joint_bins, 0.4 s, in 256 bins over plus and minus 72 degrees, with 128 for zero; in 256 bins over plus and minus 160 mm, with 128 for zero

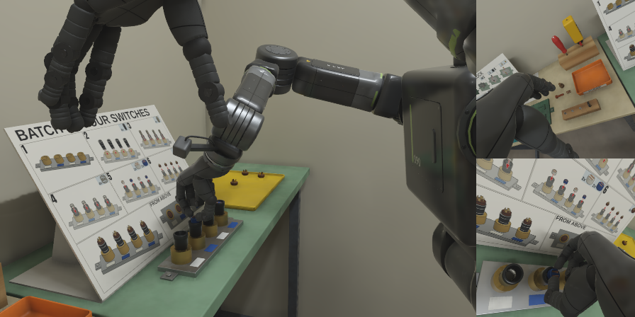R joints 112 7 -109 96 73 -94 127, 504 -10 63, 1 0 -100, 78 -62 1, 5, tips 17 32 107, 18 60 108, 7 44 68, -10 41 60, -21 41 54. L joints 107 71 -54 107 85 -102 33, 439 370 311, 0 0 -100, -100 0 0, 96, tips 15 12 123, 21 -106 124, 4 -106 125, -13 -107 122, -28 -104 102. Torso joints 213. Base. Camera 325 672 343, 13 -97 -22, -99 -13 -2

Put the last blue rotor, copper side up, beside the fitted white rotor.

127 128 128 128 128 128 128 7 128 128 128 128 128 128 128 128 128 128 128 128 128 128 128 128 128 128 128 128 128 128 255 128 128 128 128 128 128 128 128 128 128 128 128 128 128 128 128 128 128 128
